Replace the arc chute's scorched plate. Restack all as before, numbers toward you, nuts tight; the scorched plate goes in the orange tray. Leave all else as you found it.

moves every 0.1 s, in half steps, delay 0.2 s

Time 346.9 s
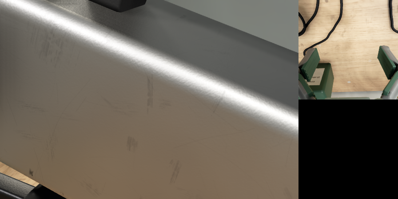C521 R465557292500600500470500405096e487508283

hold
B500497500
B500488500
B500476500
B500464499
B501453499
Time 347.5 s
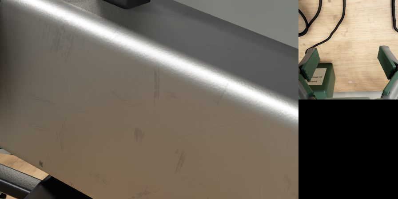C521 R466557295500600500470500405096e487508285

B501445499
B500440500
B501436499
B501435499
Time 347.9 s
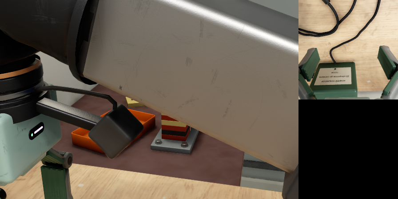C521 R471557313500600500470500405096e493508303

B501436499
B501439500
B500445499
B501453499
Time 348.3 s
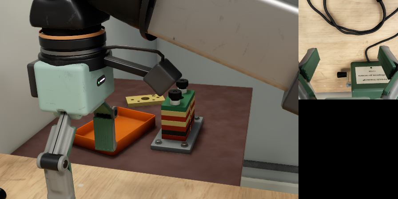C521 R480557343500600500470500405096e501508330

B501463499
B500474500
B500485500
hold
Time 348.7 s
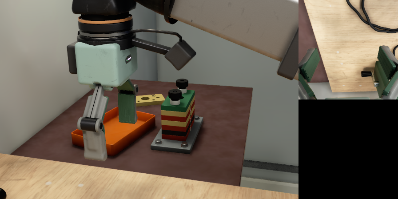C521 R486557362500600500470500405096e507508351

hold
hold
hold
hold
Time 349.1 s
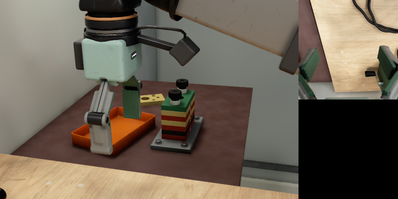C521 R486557363500600500470500405096e508508355

hold
R506490524500526500500
R516480550500554500500
R524472580500588500500
R530468598500608500500
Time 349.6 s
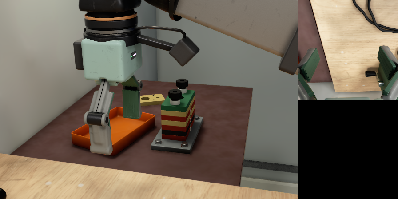C521 R487557364500600500467500406096e509508355

R533472611500622500500
R536478616500626500500
R536484619500630500500
R536488616500628500500
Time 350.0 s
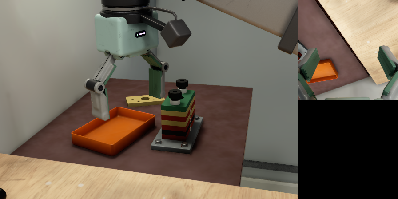C521 R491552379500600500423500436096e512504367

R533490604501616498500
R527492586501596498500
R518494557501564498500
hold
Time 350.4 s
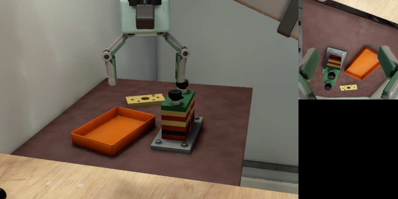C521 R497549397500600499400500502096e516501384

hold
hold
hold
R500500500
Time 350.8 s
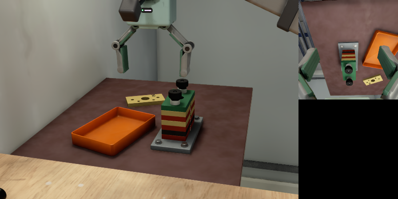C521 R499549404500600500404500529096e517500390

R504502514500514500500
R512504536500540500500
R521508565500572500460
R531512591500600500460
R537516609500620500460
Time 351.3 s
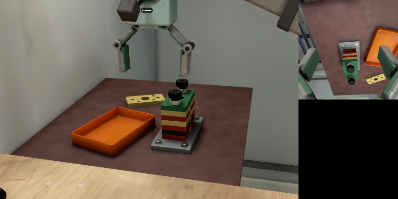C521 R500549406500600500407500537096e518501392

R537516617500630500460
R538516620500634500480
R540514620502634501500
R540516620503634500500
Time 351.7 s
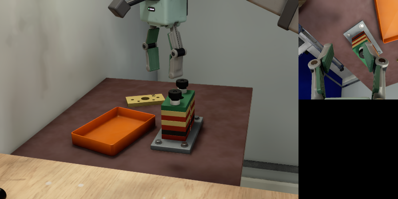C521 R504551420500600500437500578054e522502406

R540516620501634498500
R537516612500626500500
R532512599500612500500
R525508573500584500500
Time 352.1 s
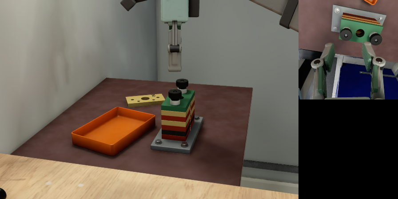C521 R510553439500600500507500600048e527504424

R515506544501550498500
hold
hold
hold
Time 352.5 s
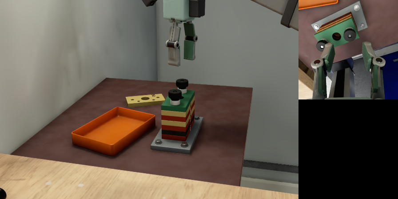C521 R516555455500600499564501577048e530505436

hold
R500514497500502500500
R500530497500506500500
R500548494500508500500
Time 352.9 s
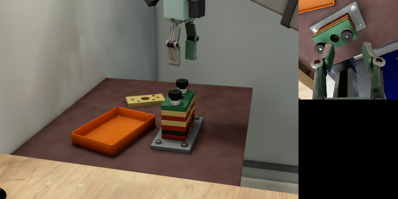C521 R516556456500600500566500575048e530506437

R500558494500508500500
R501558496
R500554497
R500542500
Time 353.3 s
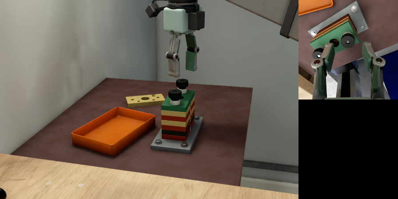C521 R516563455500600500569500572048e530511436

R500530500
R500518500
hold
hold
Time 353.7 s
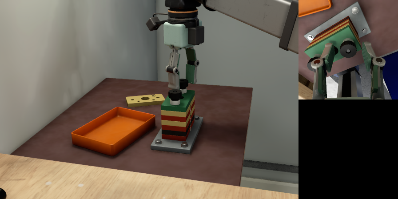C521 R516570455500600500570500572048e531518436

R500500500500500500465
hold
hold
hold
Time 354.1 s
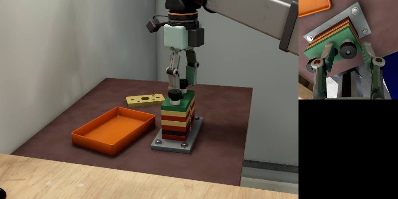C521 R516570455500600500570500572048e531519436

hold
hold
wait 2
R500500500500470500500
R500500500500436500500
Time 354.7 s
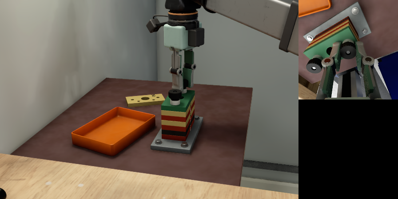C521 R516570455500600500570500572024e531519436

R500500500500400500500
R500500500500374500500
R498500499500360500500
R498500499500352500500
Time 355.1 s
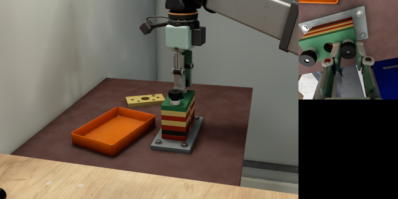C521 R516570455500600500540500592023e531519436

R498500499500350500500
R500498497500350500500
R498498496500350500500
R498498496500350500500
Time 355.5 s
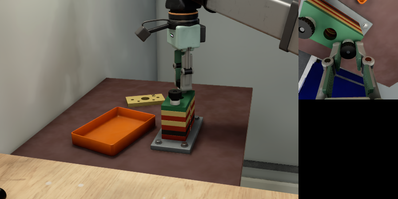C521 R516570456500600500461500592023e531519436

R500498494500350500500
R500498494500350500500
R501498493500350500500
R501498493500350500500
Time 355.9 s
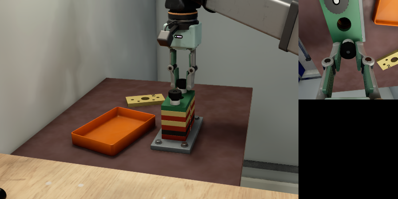C521 R516570456500600500405500532023e531519436

R502498494500350500500
R504498493498352499500
R504498493498352499500
R505498494498350499500
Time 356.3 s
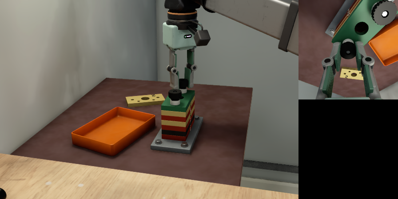C521 R515570456500600501413500451023e530518436

R505498494498350499500
R505498494501350498500
R507498495501350498500
R505498497501350498500
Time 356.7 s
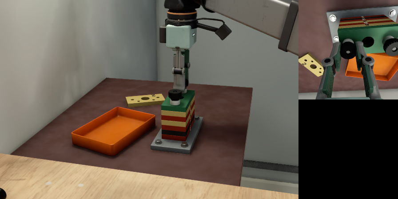C521 R515570456499600500477500403023e530518436

R505498497501352498500
R507498498501352498500
R506498500501352498500
R506498500501350498500
